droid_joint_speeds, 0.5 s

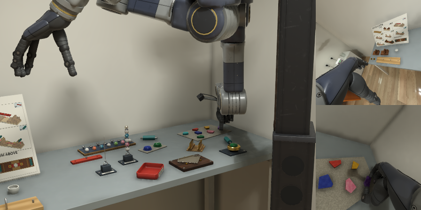R joints 85 6 -8 77 -5 -46 10, 173 -625 11, 0 0 -100, 10 -99 0, 17, tips 17 24 106, 17 68 108, 6 44 67, -10 40 60, -21 40 54. L joints -14 103 75 108 -70 -101 -89, 423 396 440, 0 0 -100, -100 0 0, 96, tips 15 12 123, 21 -106 124, 4 -106 125, -13 -107 122, -28 -104 102. Torso joints 739. Base. Camera -77 1244 586, 27 -93 -24, -96 -27 -3

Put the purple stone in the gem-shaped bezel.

[0.00, -0.01, 0.00, 0.07, 0.00, -0.07, -0.01, 0.98, 0.000, 0.000, 0.000, 0.000, 0.000, 0.000, 0.000, 0.002, -0.006, 0.000, 0.006, -0.006, -0.001, 0.002, -0.005, 0.00, 0.00, 0.00, 0.00, 0.00, 0.00, 0.00, 0.00, 0.000, 0.000, 0.000, 0.000, 0.000, 0.000, 0.000, 0.000, 0.000, 0.000, 0.000, 0.000, 0.000, 0.000, 0.000, 0.000, 0.000, 0.000, 0.000]
